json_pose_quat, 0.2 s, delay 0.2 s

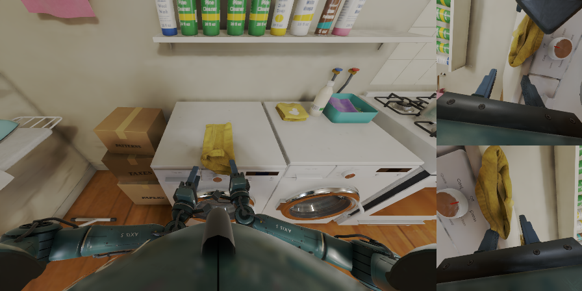R 480 -56 867, 99 13 -4, 4 -1 100, 40. L 429 84 886, 98 -18 -4, -4 -1 -100, 49. Base. Head 0 45. Camera 111 0 1359, 71 0 -71, 0 -100 0
{"right": {"position": [0.480, -0.056, 0.867], "rotation": [0.452, 0.479, 0.537, 0.526], "gripper": 0.040}, "left": {"position": [0.429, 0.084, 0.886], "rotation": [0.438, -0.466, 0.549, -0.537], "gripper": 0.049}, "base": [0.000, 0.000, 0.000], "head": [0.000, 0.784]}

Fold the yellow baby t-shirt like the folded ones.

{"right": {"position": [0.487, -0.056, 0.879], "gripper": 0.036}, "left": {"position": [0.429, 0.085, 0.886]}}
